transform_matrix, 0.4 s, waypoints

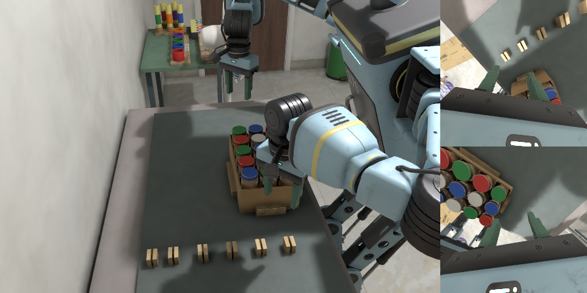R 428 -107 230, 0 0 -100, 76 -65 0, 58. L 354 300 182, 0 0 -100, 77 -64 0, 58. Base. Camera 475 909 752, 1 -81 -58, -100 1 -3
right matrix: 0.648 0.762 -0.001 0.428 0.762 -0.648 0.001 -0.107 0.000 -0.001 -1.000 0.230; gripper: 0.058
left matrix: 0.639 0.769 0.001 0.354 0.769 -0.639 0.000 0.300 0.001 0.001 -1.000 0.182; gripper: 0.058
base: 0.000 0.000 0.000

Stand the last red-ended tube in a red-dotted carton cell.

done
